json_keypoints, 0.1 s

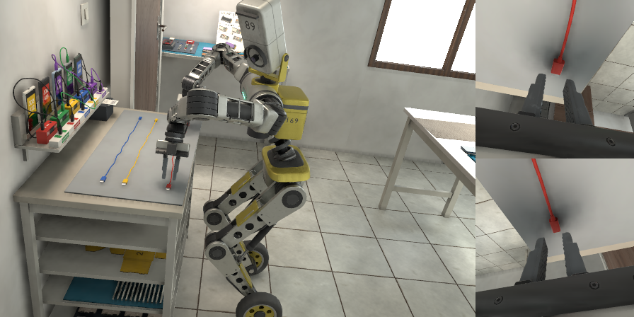R 301 -348 51, -6 -42 -91, 99 -12 0, 22. L 370 222 51, 6 42 -91, -99 13 -1, 26. Base. Camera 355 1512 792, -15 -88 -45, -99 10 13
{"right": {"points": [307.6, -298.1, 159.2, 280.1, -345.9, 50.6, 321.8, -351.0, 50.5]}, "left": {"points": [362.0, 172.0, 160.1, 347.0, 225.2, 51.1, 392.4, 219.4, 51.6]}, "base": [0.0, 0.0, 0.000]}

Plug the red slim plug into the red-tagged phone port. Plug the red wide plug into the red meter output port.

{"right": {"points": [307.9, -298.0, 159.2, 280.4, -346.0, 50.6, 322.2, -351.2, 50.5]}, "left": {"points": [363.0, 172.1, 160.4, 347.1, 224.9, 51.4, 392.5, 219.2, 51.7]}}
